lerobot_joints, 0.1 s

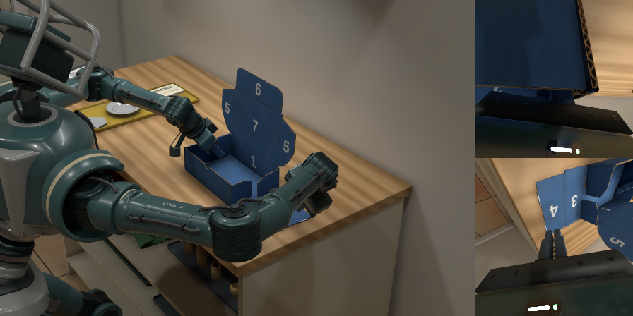R joints 104 67 -107 91 124 -60 14, 517 -291 76, 24 55 -80, -8 83 55, 4. L joints 82 31 -88 104 46 -82 68, 554 102 26, 61 6 -79, 8 99 13, 15. Torso joints 259. Base. Camera -378 -1295 964, 51 71 -50, 81 -58 0
{"right_j1.pos": 103.8, "right_j2.pos": 66.8, "right_j3.pos": -107.2, "right_j4.pos": 91.1, "right_j5.pos": 123.9, "right_j6.pos": -60.1, "right_j7.pos": 14.3, "right_grip.pos": 4, "left_j1.pos": 81.7, "left_j2.pos": 30.9, "left_j3.pos": -88.2, "left_j4.pos": 103.8, "left_j5.pos": 45.7, "left_j6.pos": -82.3, "left_j7.pos": 68.3, "left_grip.pos": 13, "t1.pos": 258.9, "forward.pos": 0.0, "left.pos": 0.0, "turn_left.pos": 0.0}

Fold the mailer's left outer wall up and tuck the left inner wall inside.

{"right_j1.pos": 96.1, "right_j2.pos": 62.4, "right_j3.pos": -106.0, "right_j4.pos": 77.6, "right_j5.pos": 137.5, "right_j6.pos": -68.1, "right_j7.pos": 2.3, "right_grip.pos": 0, "left_j1.pos": 80.3, "left_j2.pos": 29.2, "left_j3.pos": -90.6, "left_j4.pos": 101.6, "left_j5.pos": 42.4, "left_j6.pos": -82.3, "left_j7.pos": 69.6, "left_grip.pos": 9, "t1.pos": 256.9, "forward.pos": 0.0, "left.pos": 0.0, "turn_left.pos": 0.0}
